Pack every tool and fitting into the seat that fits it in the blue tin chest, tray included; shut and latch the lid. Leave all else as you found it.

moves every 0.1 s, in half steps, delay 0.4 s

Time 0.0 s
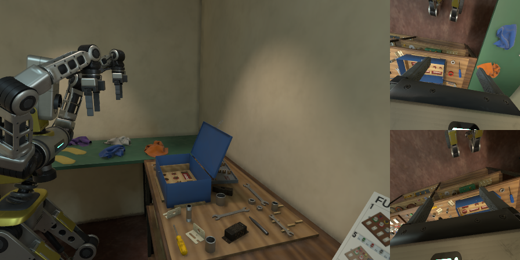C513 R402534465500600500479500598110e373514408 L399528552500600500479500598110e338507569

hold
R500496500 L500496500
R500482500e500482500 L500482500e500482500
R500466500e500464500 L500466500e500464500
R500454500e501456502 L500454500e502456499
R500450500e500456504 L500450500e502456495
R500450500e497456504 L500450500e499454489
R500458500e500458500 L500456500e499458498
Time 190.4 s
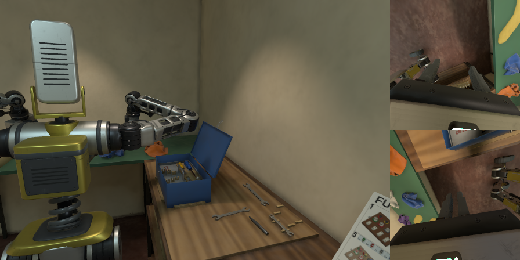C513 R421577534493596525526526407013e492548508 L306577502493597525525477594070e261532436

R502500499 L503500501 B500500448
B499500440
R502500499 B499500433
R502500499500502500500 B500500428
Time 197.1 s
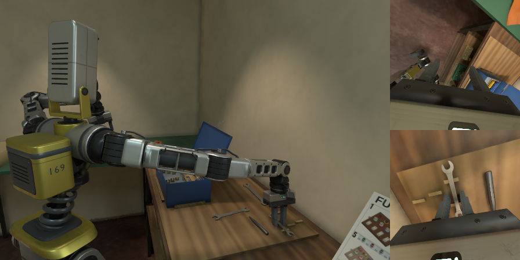C513 R581634439504599486404500471020e516565413 L381577540513597522585478548070e302532525

hold
R500496500
R496480502501492502500
R493462504503482501500
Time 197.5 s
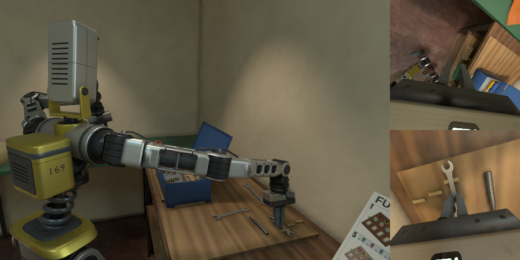C513 R581634439504599486404500471008e516565413 L381577540513597522585478548022e302532525

R487458505503474501500
R480464506504466503500
R474470507504464503500
R470472507504464503500
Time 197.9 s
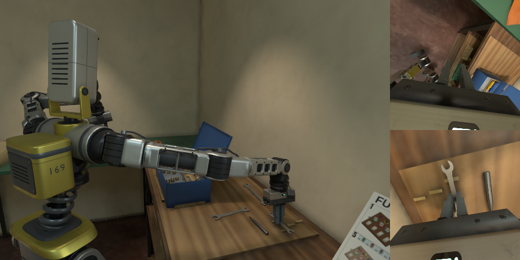C513 R580630439504599488406500465008e516563410 L381577540513597522585478548022e302532525

R468474508503462501500
R466476509503462501500
R464478510502464504500
R464480510501464502500
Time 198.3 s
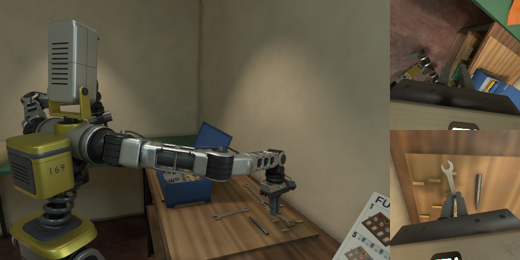C513 R575623441506599492419500442008e516559400 L381577540513597522585478548022e302532525

R465482512503464501500
R464482510503462501500
R464482510503462501500
R464484510502464499500
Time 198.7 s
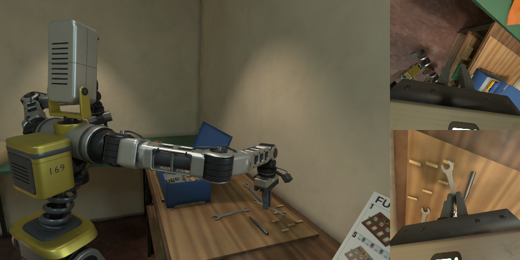C513 R568618442507600494436500423008e514558395 L381577540513597522585478548022e302532525

R463484511504464498500
R463484511504464498500
R463484511502464499500
R463486511501462497500
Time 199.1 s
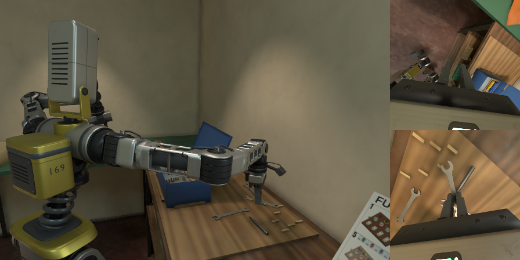C513 R560614445508600499461502408008e513556388 L381577540513597522585478548022e302532525

R463484511501462497500
R462484509501464497500
R463484511501464497500
R464484510501462497500
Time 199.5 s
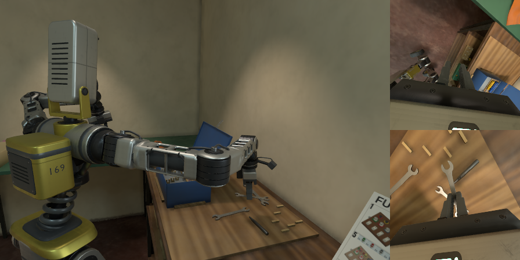C513 R551610447511599503492504400008e510554382 L381577540513597522585478548022e302532525

R464484510501464497500
R463484511502464495500
R463484511502464495500
R463484511500464496500
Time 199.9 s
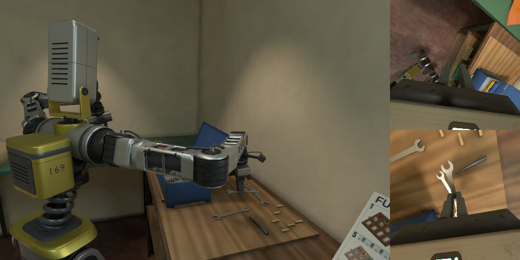C513 R543607450511599507521505402008e509553379 L381577540513597522585478548022e302532525

R463484511500464496500
R463484511502462495500e497504490 L504500498500502500500
R463484511501464493500e498504492 L520502494494514501500
R464486508499464494500e497502495 L536504490489526501500
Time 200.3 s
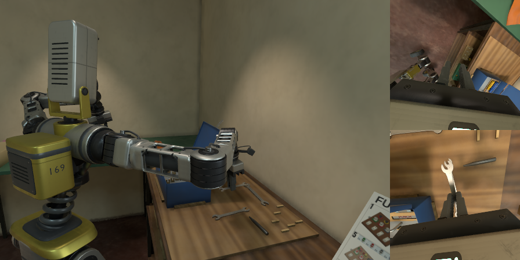C513 R534603452513599511547504412008e507552377 L381577540513597522585478548022e302532525

R464486510499464494500 L545506490487532500500
R463484511501464493500 L545506487486534499500
R463484511501464493500 L545504487485536497500
R463484511500464491500 L545506487486536496500
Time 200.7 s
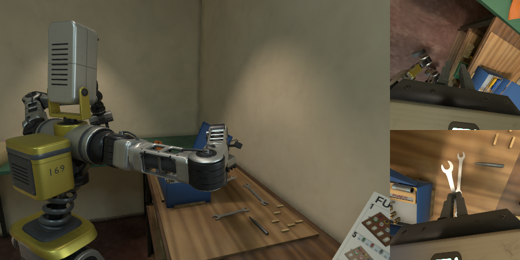C513 R527600454514598515567501426008e506553375 L384577539514597518588479542022e304532526

R463484511500464491500 L545506487488534495500
R464484512500464491500 L545504487488534495500
R464484512498464492500 L545504487487534493500
R465486514498464492500 L545504487487534493500
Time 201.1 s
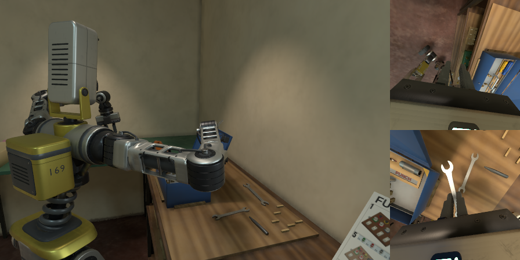C513 R519597456515597519585497448008e506553374 L394578536518598503596482519022e312530530

R464486517499464489500 L544504488488532490500
R465486519499464489500 L545504487487532489500e534506514
R466486520499466489500 L545504487489534488500
R467488522499466489500 L545504490489534488500
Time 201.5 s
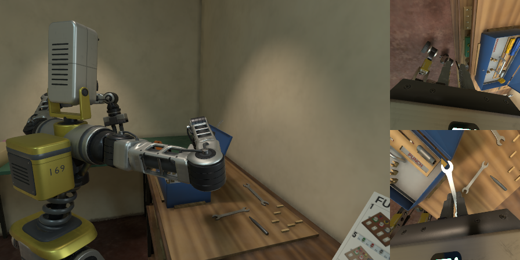C513 R511593459516596522596490473008e506552375 L404580533521597489598479495022e320531534

R467488524499464489500 L545504490489532488500
R469488528499464489500 L544504488490530485500
R472490528499466489500 L545502487489530483500
R472490528500466487500 L545502487489532483500
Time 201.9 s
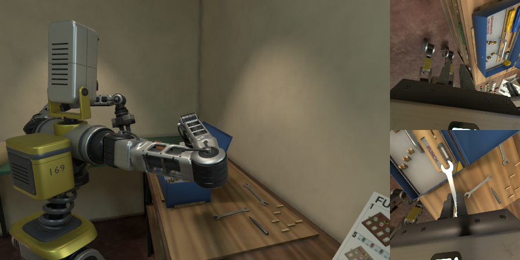C513 R502590464518595527598480504008e509553381 L416581530524593472590468470022e331534539

R471492531500466487500e514494540 L545502487491532482500e522514504
R475492534498466488500 L544502488490530481500e540522506
R478492535498464488500 L545502490490528481500
R478496536497466486500 L546504489490528481500
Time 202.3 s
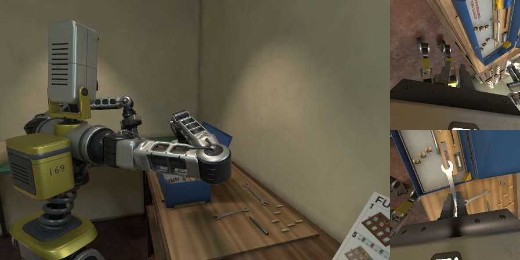C513 R496588470519593531591471530008e513553389 L426581528526587459576455453022e340538541

R478496536499466485500 L545502487491528478500
R481496537499466485500 L544502488491528478500
R482496539497466486500 L544502488490526476500
R485496540497466486500 L544502488490524476500
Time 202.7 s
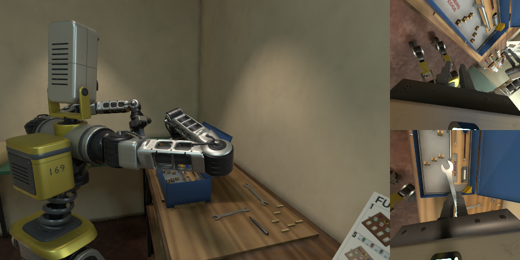C513 R491586477520592534579464550008e515552396 L434582526527581448559443443022e347542542

R486496541499466485500 L545502490491524475500
R488498541499468485500 L546500489490524473500
R488500541498468483500 L544502488490524473500
R488500541498466483500 L544502488490522473500
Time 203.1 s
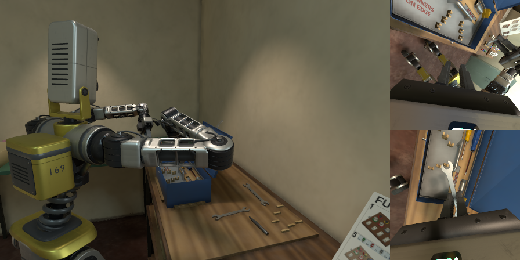C513 R486585486521590538555457571008e517552409 L445582523528570434532429438022e360550542

R488498541498466483500 L545500490491520471500
R489498540498468483500e495490537 L545502490491520471500
R490498541498468483500 L545502490491520471500
R490498541497468481500 L545500490490518469500
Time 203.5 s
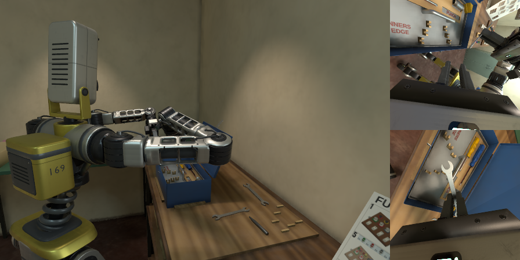C513 R483585495522588542530453583008e517553419 L455582520528559424505420440022e371556539

R487500536498472483500 L540500490492516472500
R490498532499474485500 L536500492491514475500
R493498524499480489500 L528500494494510480500
R498500513 L514500497
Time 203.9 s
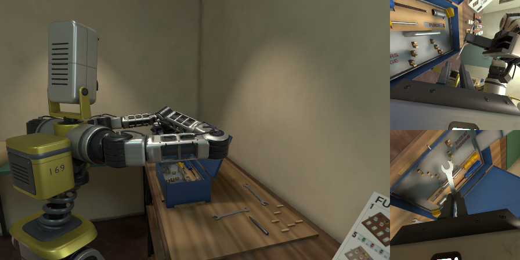C513 R481585504523586545501453588008e516551427 L465582518528546416478418447022e385560532

R499500503499498498500
L498500501500500500500
hold
hold
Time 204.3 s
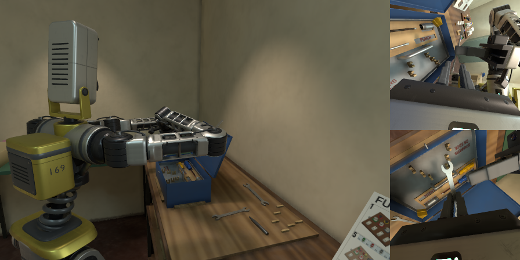C513 R480585510524585548486455588008e515551431 L471583516527539412463420453022e396560523

hold
R499500498
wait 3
L507506487
L511514474
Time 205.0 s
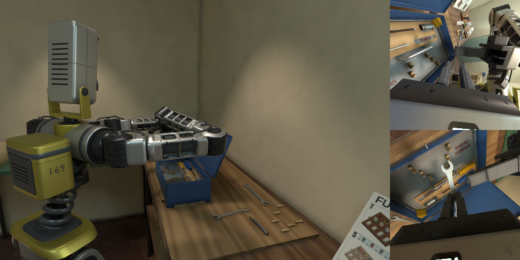C513 R480585509524585547485455588008e515551432 L471583517527539412463420453022e397560523

L512516467499502498500
L510514468
L508512473500500500500
L506510481
hold
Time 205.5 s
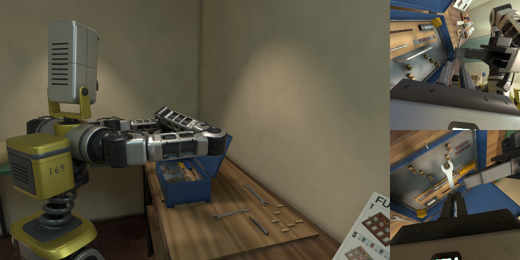C513 R480585509524585547485455588008e515551432 L472584514527539412463420453022e396561524

hold
hold
L500500500500500500478
hold
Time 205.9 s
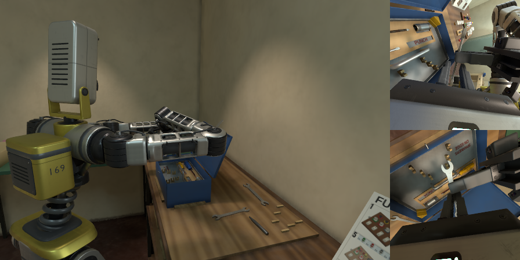C513 R480585509524585547485455588008e515551432 L474587508527539412462420453022e394564525

hold
hold
hold
hold
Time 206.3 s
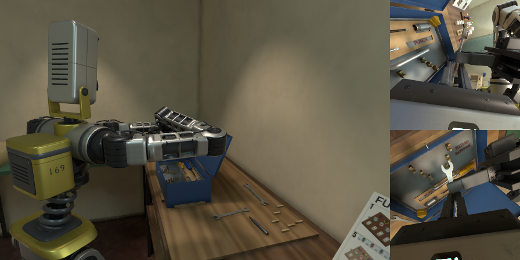C513 R480585509524585547485455588008e515551432 L474587508527539412462420453003e394565525

R500498500500500500510
R500498500500500500508
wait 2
R497490490
R493470474496498500500
R506466452489496501500
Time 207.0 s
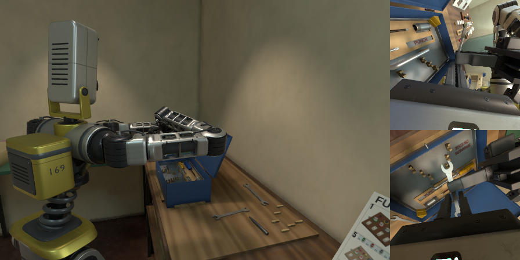C513 R480585510524585547485455588018e515551432 L474587508527539412462420453003e394565525

R531482430486492503500
R553508420482490505500 L503504501507502496500
R564534423480490506500 L504514503519508490500
R568548432480490504500 L503522505529512487500
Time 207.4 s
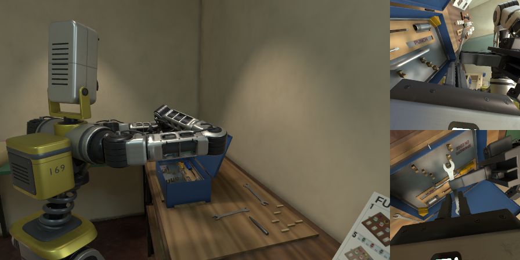C513 R479581506524586545484457589016e515548428 L474587508527539412462420453003e394565525

R568556437481490503500 L501526506531512486500
R569558438482490505500 L501524506531514486500
R570558440482490505500 L502522508532514488500
R570558440480490506500 L503524505530516489500
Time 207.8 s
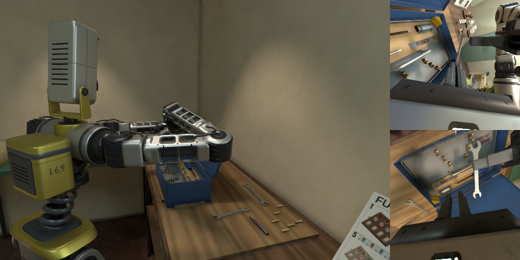C513 R489583491518591537480467592016e517551412 L474588508526544414458425449003e394564524

R567558439480490506500 L501524506530516489500
R567556439482488505500 L501524506530518489500
R568558441483488507500 L502522508529518491500
R568560441483490507500 L504522507528518492500
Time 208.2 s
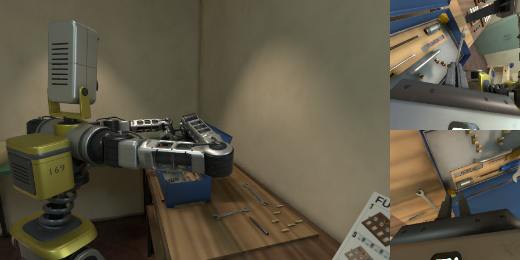C513 R504595477512596525473479594016e514554394 L475594509523561424445444438003e395561525

R567562442483490507500 L502522508528520492500
R553562451485490506500 L499522507528522494500
R535560468488492504500 L501522506528522494500
R520546483494496501500 L502522508528522494500
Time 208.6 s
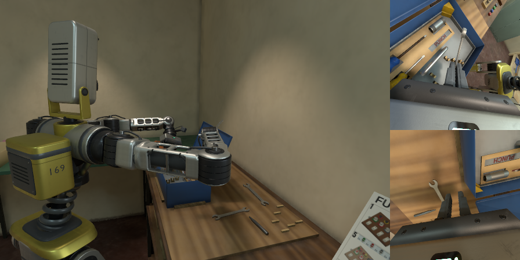C513 R521610462505599511465492593016e511555384 L475600511519577438432465436003e396558524

R508520494 L500520509528522497500
R502502499500500500500 L501520506528522497500
L501520506526524498500
L499520507527524499500
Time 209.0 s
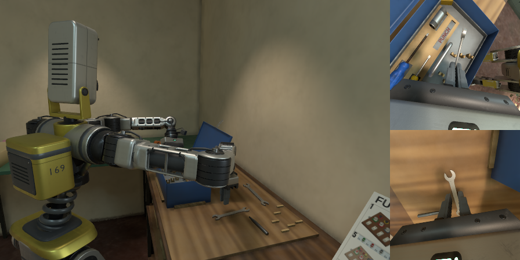C513 R531622453500600501460499591016e511556384 L475604512514586452421480442003e397557523

R498500501 L500520509528524501500
L501522506523522501500
L500526504517518502500
L499522503513512502500
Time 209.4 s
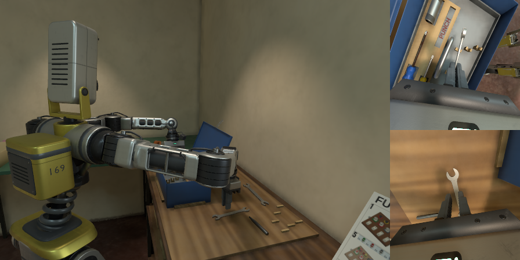C513 R532624452500600500459500591016e511556384 L476609514510594469411494454003e399555521

hold
L498502501
hold
L500500500
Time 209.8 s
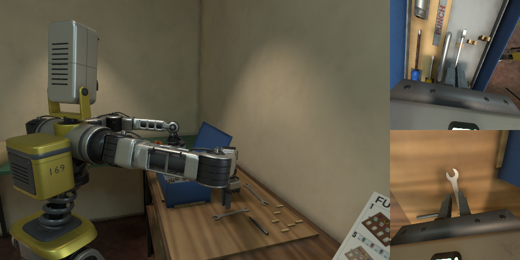C513 R532624452500600500459500591016e511556384 L476614515505599485405500469003e401554519

hold
L500500500
L499504503
L499508503
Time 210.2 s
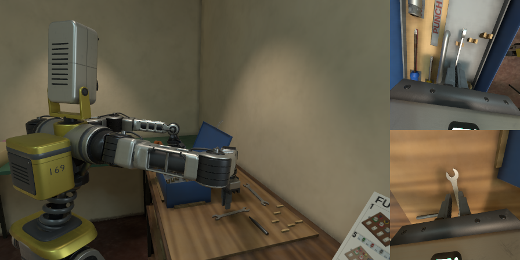C513 R532624453500600500459500591016e511556384 L475615516504599487404500471003e401555518

L500514500
L500520500
L500518500
L500510500
